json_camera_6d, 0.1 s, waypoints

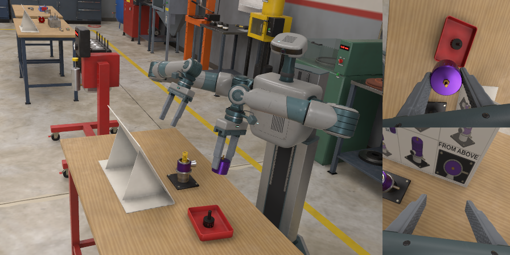R -105 -32 1770, -43 90 6, -62 -34 71, 80. L 107 132 1404, -23 95 22, -68 0 -73, 57. Base. Camera 850, 8 -92 -38
{"right": {"position": [-0.105, -0.032, 1.770], "rotation": [-0.660, -0.264, -0.703, -0.617, -0.342, 0.709], "gripper": 0.080}, "left": {"position": [0.107, 0.132, 1.404], "rotation": [0.695, 0.321, -0.643, -0.679, 0.002, -0.734], "gripper": 0.057}, "base": [0.000, 0.000, 0.000]}

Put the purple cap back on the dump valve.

{"right": {"position": [-0.114, -0.043, 1.788], "rotation": [-0.681, -0.259, -0.685, -0.594, -0.351, 0.724], "gripper": 0.080}, "left": {"position": [0.044, 0.089, 1.495], "rotation": [0.525, 0.364, -0.769, -0.840, 0.076, -0.538], "gripper": 0.047}, "base": [0.000, 0.000, 0.000]}
